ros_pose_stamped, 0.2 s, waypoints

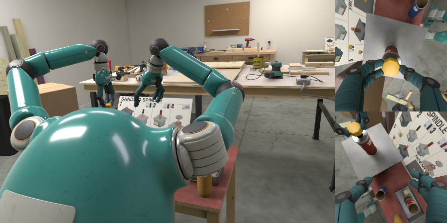R 484 99 1024, 21 40 -89, 90 -44 1, 84, tips 0 -51 145, 12 50 147, -12 50 147. L 461 284 1007, 1 1 -100, -98 -18 -1, 31, tips 0 25 145, 12 -23 146, -12 -22 146. Base. Camera -422 -381 1279, 88 38 -29, 38 -92 -6
right_pose: {position: {x: 0.4844, y: 0.0995, z: 1.0239}, orientation: {x: -0.826, y: -0.515, z: -0.198, w: 0.117}}
right_gripper: {position: 0.0836}
right_thumb: {thumb_x: 0.0000, thumb_y: -0.0509, thumb_z: 0.1455}
right_index: {index_x: 0.0115, index_y: 0.0497, index_z: 0.1469}
right_middle: {middle_x: -0.0115, middle_y: 0.0498, middle_z: 0.1465}
left_pose: {position: {x: 0.4614, y: 0.2841, z: 1.0070}, orientation: {x: -0.769, y: 0.639, z: -0.001, w: 0.004}}
left_gripper: {position: 0.0306}
left_thumb: {thumb_x: 0.0000, thumb_y: 0.0252, thumb_z: 0.1447}
left_index: {index_x: 0.0115, index_y: -0.0231, index_z: 0.1463}
left_middle: {middle_x: -0.0115, middle_y: -0.0220, middle_z: 0.1462}
base: {forward: 0.0000, left: 0.0000, turn_left: 0.000}

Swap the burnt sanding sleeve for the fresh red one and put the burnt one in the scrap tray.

right_pose: {position: {x: 0.4841, y: 0.0999, z: 1.0237}, orientation: {x: -0.827, y: -0.511, z: -0.200, w: 0.124}}
right_gripper: {position: 0.0841}
right_thumb: {thumb_x: 0.0000, thumb_y: -0.0513, thumb_z: 0.1455}
right_index: {index_x: 0.0115, index_y: 0.0503, index_z: 0.1469}
right_middle: {middle_x: -0.0115, middle_y: 0.0502, middle_z: 0.1465}
left_pose: {position: {x: 0.4618, y: 0.2833, z: 1.0063}, orientation: {x: -0.786, y: 0.618, z: -0.001, w: 0.004}}
left_gripper: {position: 0.0264}
left_thumb: {thumb_x: 0.0000, thumb_y: 0.0253, thumb_z: 0.1447}
left_index: {index_x: 0.0115, index_y: -0.0229, index_z: 0.1463}
left_middle: {middle_x: -0.0115, middle_y: -0.0221, middle_z: 0.1462}
base: {forward: 0.0001, left: 0.0003, turn_left: -0.001}
